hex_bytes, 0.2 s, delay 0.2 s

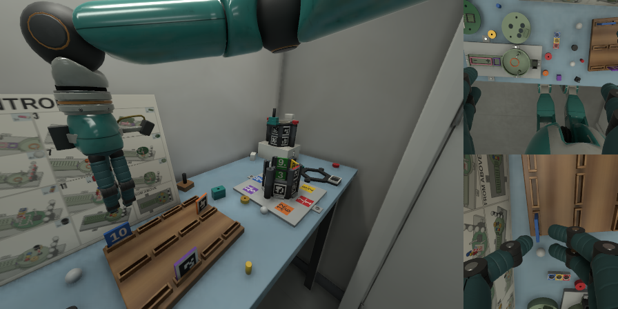R -206 171 231, 0 100 -1, 75 -1 -66, 16, tips 0 -17 145, 12 16 147, -12 16 147. L -312 -32 40, 0 100 0, 74 0 67, 126, tips 0 75 145, 12 -74 147, -12 -74 147. Base. Head -42 21. Camera 290, 0 36 93, 100 0 0

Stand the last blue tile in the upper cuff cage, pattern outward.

7F17FD878800800800DFE800800800800800800800800800800800800800800800000800800800800800800800800800800800800800800
